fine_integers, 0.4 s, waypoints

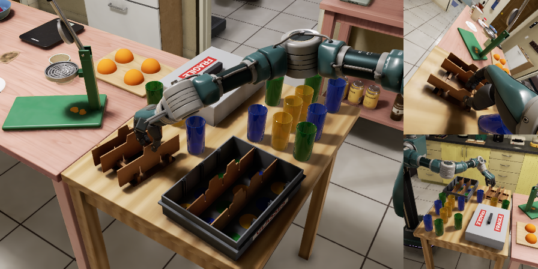R 681 42 94, 8 -3 -100, 96 -26 8, 21, tips 15 28 125, 24 63 126, 7 65 125, -10 40 66, -22 39 59. Camera 130 726 832, 39 -67 -63, -87 -50 0
68099,4154,9406,24386,18678,707,2127,1491,2781,12485,2354,6325,12572,652,6490,12539,-1020,4016,6596,-2153,3891,5923

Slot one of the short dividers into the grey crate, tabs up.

68120,4154,8394,24393,18668,714,526,1494,3728,12476,2362,5277,12589,653,5691,12549,-1024,4022,6615,-2127,3890,5921
